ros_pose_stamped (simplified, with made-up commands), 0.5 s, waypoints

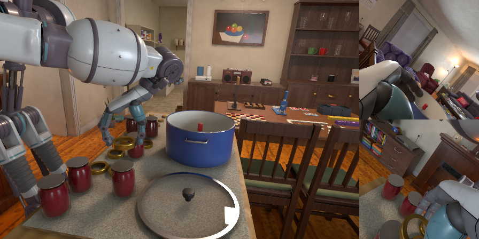R 593 -286 176, -1 -1 -100, -98 -20 1, 66, tips 22 14 154, 34 100 155, 9 100 155. L 600 332 263, -1 -97 -25, -98 6 -17, 61, tips 21 -17 153, 33 -98 155, 9 -99 155. Base. Camera 838 -847 442, -13 94 -32, 99 15 4
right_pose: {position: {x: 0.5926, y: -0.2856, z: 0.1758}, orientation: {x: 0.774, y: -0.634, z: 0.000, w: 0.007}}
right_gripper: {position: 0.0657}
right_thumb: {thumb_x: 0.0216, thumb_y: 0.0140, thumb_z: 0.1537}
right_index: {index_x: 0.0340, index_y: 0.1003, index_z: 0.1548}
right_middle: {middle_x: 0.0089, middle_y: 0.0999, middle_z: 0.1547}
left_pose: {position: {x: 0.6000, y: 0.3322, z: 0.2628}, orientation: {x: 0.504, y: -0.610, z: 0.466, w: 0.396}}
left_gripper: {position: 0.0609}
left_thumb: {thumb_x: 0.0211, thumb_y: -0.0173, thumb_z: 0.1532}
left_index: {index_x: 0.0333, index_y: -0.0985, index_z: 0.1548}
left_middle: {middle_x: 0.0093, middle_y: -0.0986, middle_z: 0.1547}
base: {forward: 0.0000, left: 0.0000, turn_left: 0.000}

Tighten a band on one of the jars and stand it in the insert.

right_pose: {position: {x: 0.6021, y: -0.3145, z: 0.1408}, orientation: {x: 0.771, y: -0.637, z: 0.001, w: 0.005}}
right_gripper: {position: 0.0512}
right_thumb: {thumb_x: 0.0216, thumb_y: 0.0216, thumb_z: 0.1534}
right_index: {index_x: 0.0337, index_y: 0.0965, index_z: 0.1547}
right_middle: {middle_x: 0.0089, middle_y: 0.0965, middle_z: 0.1542}
left_pose: {position: {x: 0.5992, y: 0.3326, z: 0.2621}, orientation: {x: 0.504, y: -0.610, z: 0.466, w: 0.396}}
left_gripper: {position: 0.0612}
left_thumb: {thumb_x: 0.0211, thumb_y: -0.0170, thumb_z: 0.1535}
left_index: {index_x: 0.0333, index_y: -0.0987, index_z: 0.1550}
left_middle: {middle_x: 0.0093, middle_y: -0.0984, middle_z: 0.1546}
base: {forward: -0.0001, left: -0.0001, turn_left: 0.000}
